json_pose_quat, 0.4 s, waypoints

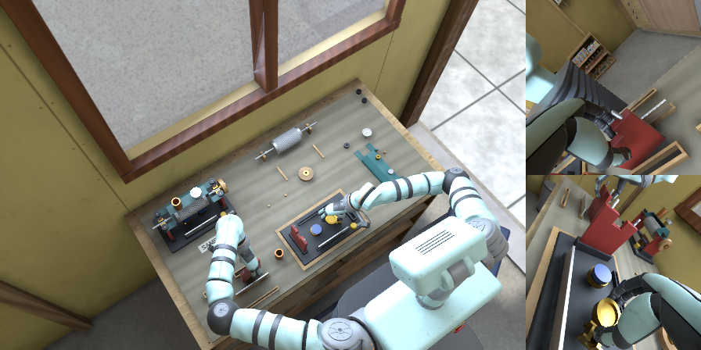R 412 -53 60, -1 1 -100, 62 78 0, 34, tips 14 17 104, 20 64 105, 6 63 105. L 415 283 94, 0 0 -100, 99 15 0, 22, tips 13 -23 105, 20 -58 105, 5 -57 105. Base. Camera 45 435 1609, 37 -22 -90, -55 -83 -3
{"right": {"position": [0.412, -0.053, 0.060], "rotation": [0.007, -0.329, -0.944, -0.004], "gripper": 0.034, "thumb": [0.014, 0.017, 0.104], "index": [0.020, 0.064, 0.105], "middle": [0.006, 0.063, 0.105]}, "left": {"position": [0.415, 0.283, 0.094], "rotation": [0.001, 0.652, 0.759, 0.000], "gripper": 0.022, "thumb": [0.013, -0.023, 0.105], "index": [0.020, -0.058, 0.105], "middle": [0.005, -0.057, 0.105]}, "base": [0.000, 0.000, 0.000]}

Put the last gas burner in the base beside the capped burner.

{"right": {"position": [0.412, -0.052, 0.051], "rotation": [0.008, -0.328, -0.944, -0.006], "gripper": 0.019, "thumb": [0.015, 0.029, 0.102], "index": [0.020, 0.057, 0.104], "middle": [0.005, 0.058, 0.104]}, "left": {"position": [0.416, 0.284, 0.084], "rotation": [0.001, 0.651, 0.759, 0.000], "thumb": [0.012, -0.022, 0.105], "index": [0.020, -0.057, 0.105]}}
